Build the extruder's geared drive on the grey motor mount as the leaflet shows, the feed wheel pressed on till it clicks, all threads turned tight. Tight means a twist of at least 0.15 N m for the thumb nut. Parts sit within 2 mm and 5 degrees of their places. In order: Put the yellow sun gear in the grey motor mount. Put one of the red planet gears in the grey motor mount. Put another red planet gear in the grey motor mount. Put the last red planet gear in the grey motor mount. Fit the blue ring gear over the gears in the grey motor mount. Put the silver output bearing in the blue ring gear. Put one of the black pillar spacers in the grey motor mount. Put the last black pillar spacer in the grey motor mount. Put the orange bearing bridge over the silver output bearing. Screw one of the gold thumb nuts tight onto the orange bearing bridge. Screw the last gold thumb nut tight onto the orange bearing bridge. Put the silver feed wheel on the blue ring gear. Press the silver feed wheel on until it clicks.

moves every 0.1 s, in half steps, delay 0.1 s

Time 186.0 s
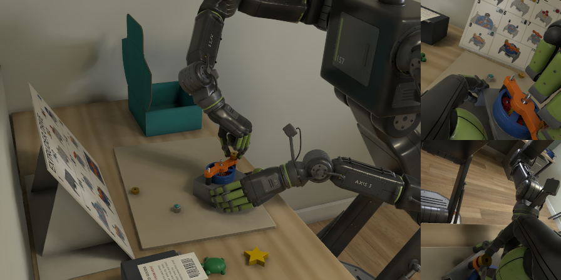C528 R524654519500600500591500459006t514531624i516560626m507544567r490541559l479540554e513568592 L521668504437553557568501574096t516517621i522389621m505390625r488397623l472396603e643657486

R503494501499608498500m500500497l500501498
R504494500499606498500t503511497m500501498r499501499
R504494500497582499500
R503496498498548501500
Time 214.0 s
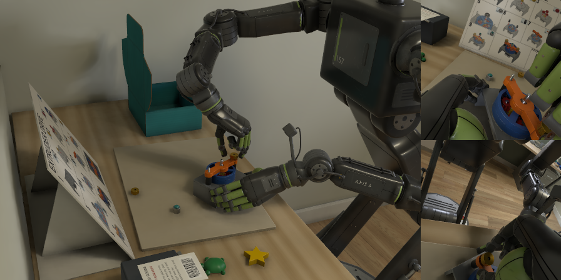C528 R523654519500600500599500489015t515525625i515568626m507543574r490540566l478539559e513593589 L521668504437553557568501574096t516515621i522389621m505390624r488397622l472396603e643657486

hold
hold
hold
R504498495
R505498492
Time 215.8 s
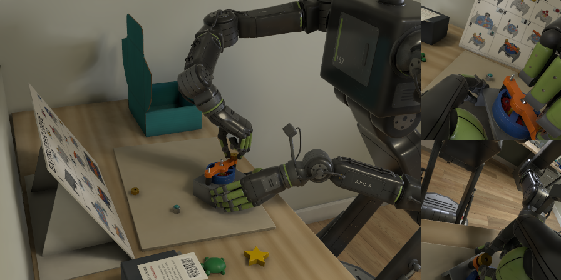C528 R524654518500600500599500489005t516531624i516560626m507543572r490540564l479540557e513593588 L521668504437553557567501574096t516515621i522389621m505390624r488397622l472396603e643657486

R500496500500566500500m500500497r500500497l500500498
R499496503500594500500i502487496m500500497l500500498
R499496503498604501500m500500497r500500497l500501498e499486593
R501496502498598501500
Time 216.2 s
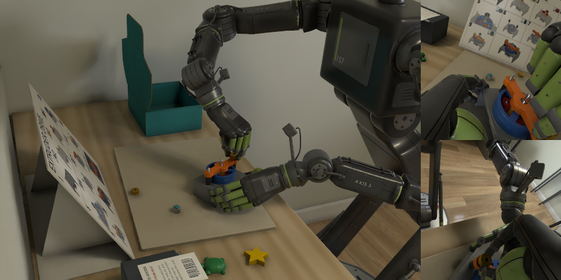C528 R524654518500600501581500441005t515532624i516560626m507543569r490540561l479540555e513593599 L521668504437553557568501574096t516515621i522389621m505390624r488397622l472396603e643657486

R500496500500582500500m500500497r500501497l500501498e500456549
R500498500500572500500
R499498498501566502500m500500497r500501498l500501498
R501496497500560500500e500444500
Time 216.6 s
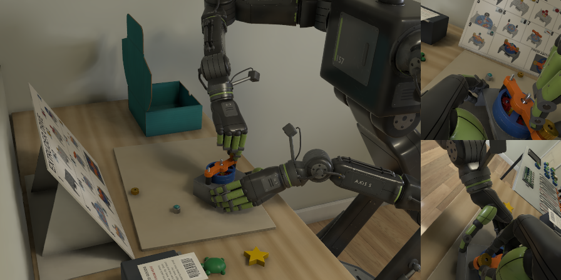C528 R524654518500600500533500405005t515531624i516560626m507544565r490541558l478541553e513584611 L521668504437553557568501574096t516515621i522389621m505390624r488398622l472396603e643657486

R502496499500556500500m500501498r500501498l500501498
R503498501500556500500
R503498501500562500500
R500498500500572500500t503513497r499501500
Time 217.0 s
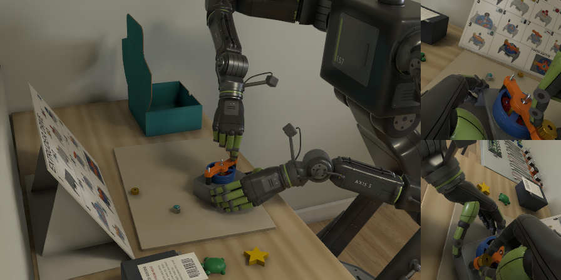C528 R524654519501600501485501401006t514531624i516560626m507545563r490542556l478542551e513579612 L521668504437553557568501574096t516515621i522389621m505390624r488398622l472396603e643658486

R500498500498582501500
R502498499499592503500
R502498499501602502500
R502498499500606500500
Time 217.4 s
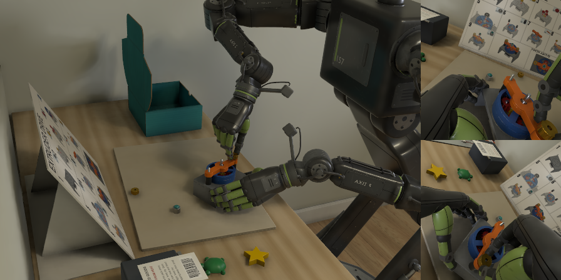C528 R524654519501600500427500432006t515531625i516559626m507545563r490543556l478542550e512590605 L521668504437553557568501574096t516515621i522389621m505390624r488398622l472396603e643658485

R503498498501606502500e506542404
R504498500503606501500
R504498500503608501500e516518398
R504500500503608501500e514478399
